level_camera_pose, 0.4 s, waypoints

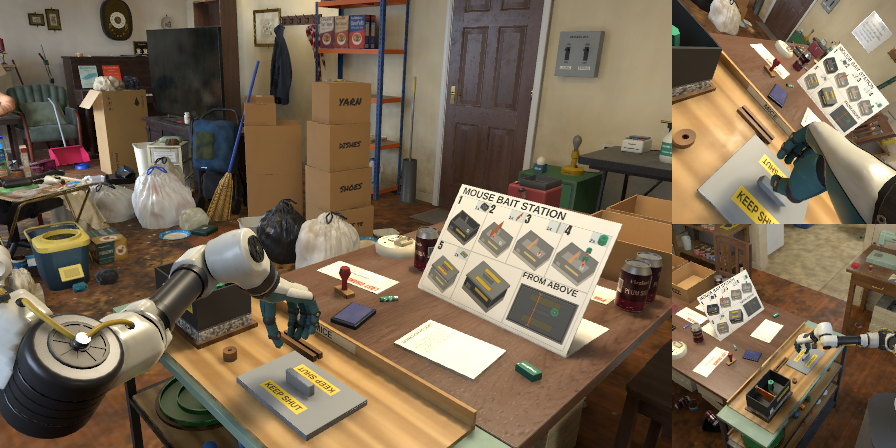R -84 492 834, 7 100 -1, 59 -3 80, 23, tips 15 27 125, 21 66 126, 4 66 125, -12 67 122, -28 69 109. Base. Camera 600, 0 32 95, 100 -1 0
R479623458507600499559497580023t500500500i500500500m500500500r500500500l500500500 B500500500

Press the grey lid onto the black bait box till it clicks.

R485632450500600500574500567024
